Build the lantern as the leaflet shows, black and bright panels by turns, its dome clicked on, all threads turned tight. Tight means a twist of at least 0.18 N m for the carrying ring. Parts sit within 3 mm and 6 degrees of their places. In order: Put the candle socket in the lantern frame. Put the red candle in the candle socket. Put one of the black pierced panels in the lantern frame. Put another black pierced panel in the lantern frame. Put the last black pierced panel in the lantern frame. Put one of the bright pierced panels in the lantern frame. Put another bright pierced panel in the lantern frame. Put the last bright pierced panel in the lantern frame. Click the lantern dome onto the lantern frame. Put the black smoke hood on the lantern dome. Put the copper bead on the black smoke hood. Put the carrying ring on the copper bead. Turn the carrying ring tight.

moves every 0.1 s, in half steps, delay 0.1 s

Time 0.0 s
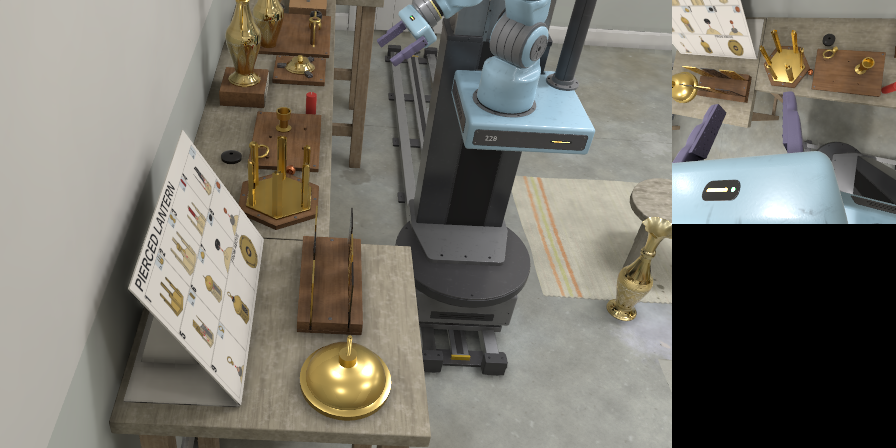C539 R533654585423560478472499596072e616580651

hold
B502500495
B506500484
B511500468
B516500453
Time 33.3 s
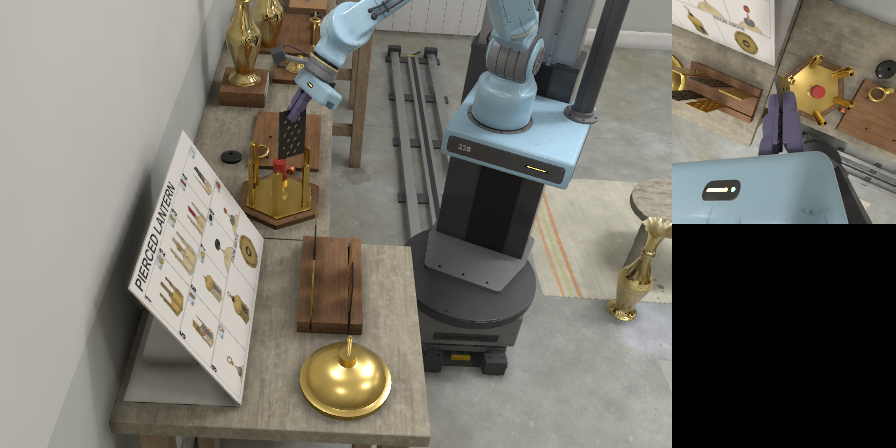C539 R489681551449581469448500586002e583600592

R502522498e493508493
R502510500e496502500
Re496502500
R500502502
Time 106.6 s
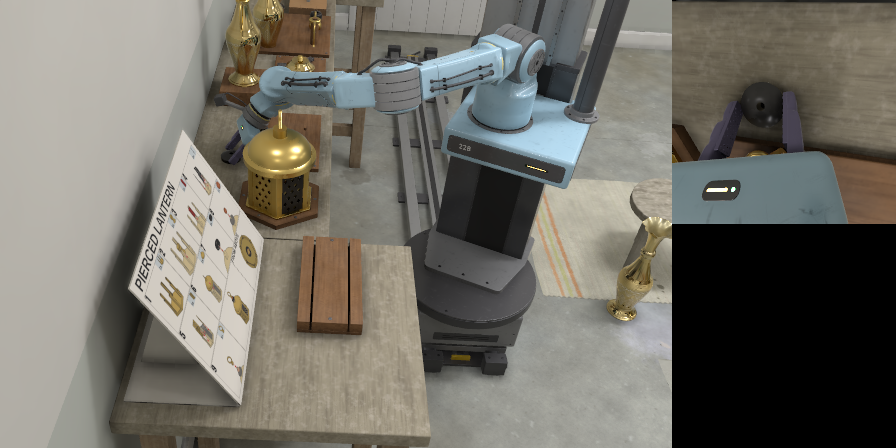C539 R450741612441579484474500597049e543672576

hold
hold
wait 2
Re495470511
Re490450521
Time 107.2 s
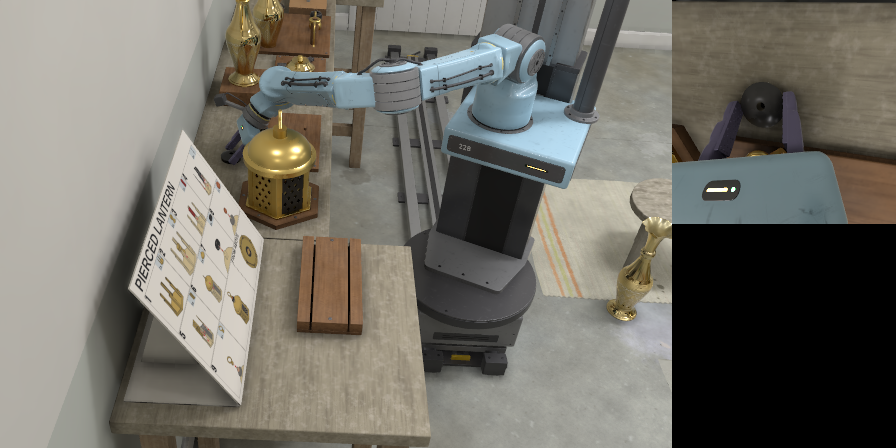C539 R450741612441579484474500597049e543672576

Re489448525
Re489448529
Re488448533
Re488452535
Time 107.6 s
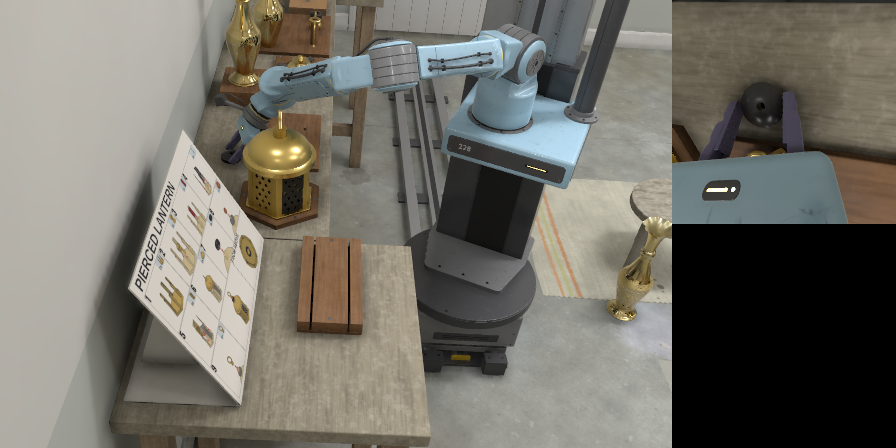C539 R450741612440579484474500597049e540661582

Re488458535
Re488460537
Re491474527
hold
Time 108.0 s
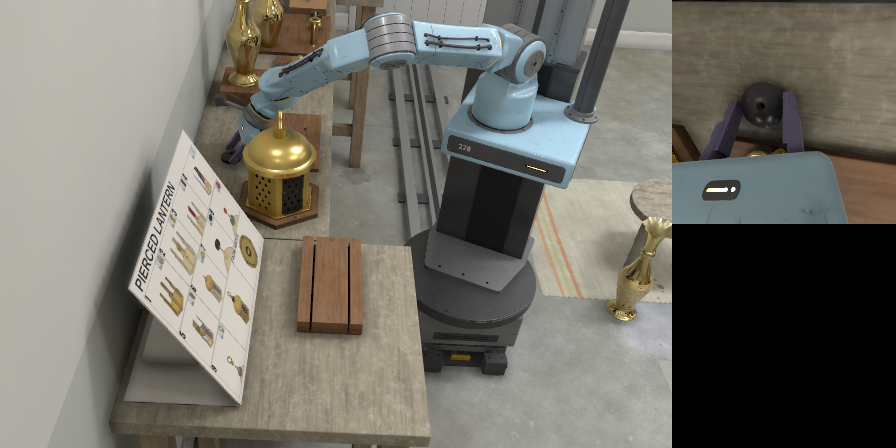C539 R450741612440579484475500597049e538651589

hold
R500482500
R500460500
R500430500
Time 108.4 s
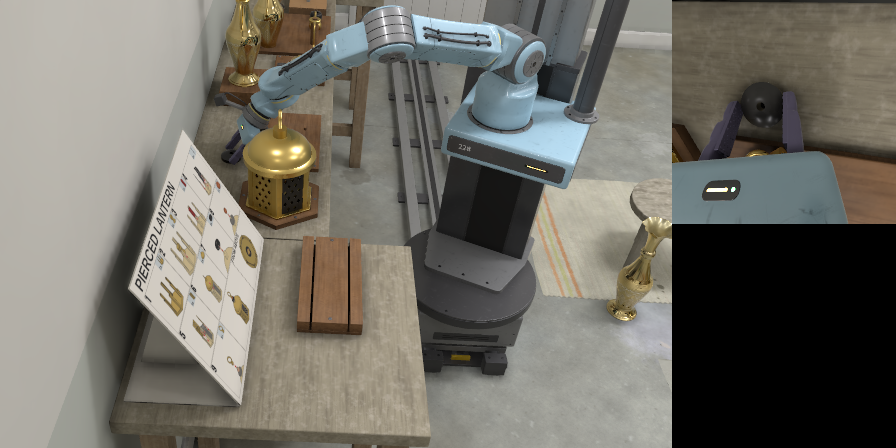C539 R450740612441579484474500597049e538649591

R500410498
R507398493
R516398486500498500500
R531406471502494500500
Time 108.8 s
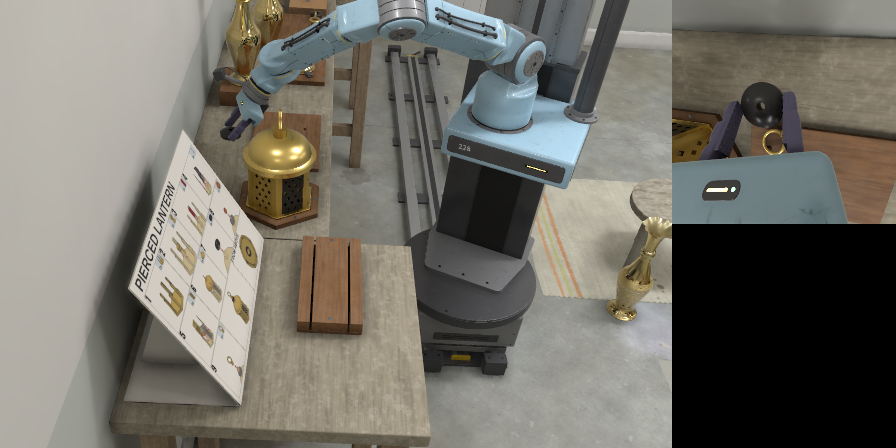C539 R450721611440579484474500597049e543635592

R545414457500490500500
R554426446500490500500
R559432440500488500500
R563434439500488500500
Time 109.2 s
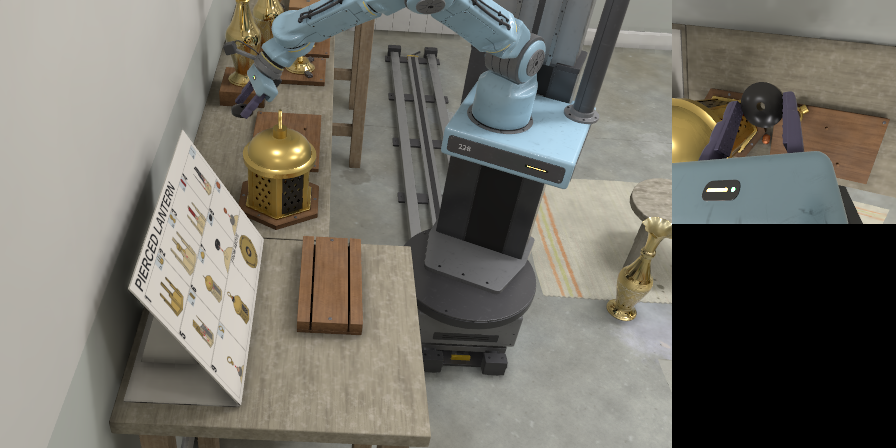C539 R459702602441579481468500595049e556620590

R563434441500488498500
R563434439500488498500
R561436438500488500500
R559436440500488500500e575462494
